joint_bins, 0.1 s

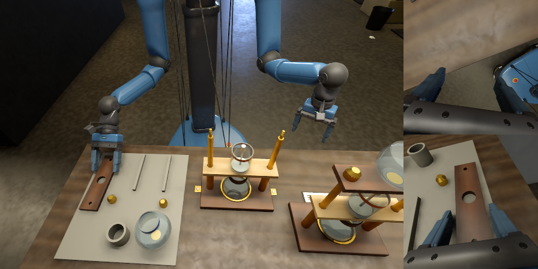R joints 36 -5 100 22 -49 151, 510 -447 19, 74 -18 -64, -24 -97 0, 69. L joints 11 15 101 1 -111 124, 521 300 79, 9 0 -100, -71 -70 -6, 94. Torso joints 621. Base. Camera 983 -155 648, -67 9 -74, 15 99 -2

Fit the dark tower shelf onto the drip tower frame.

128 128 128 128 128 128 78 128 128 128 128 128 128 255 128 128 128 128
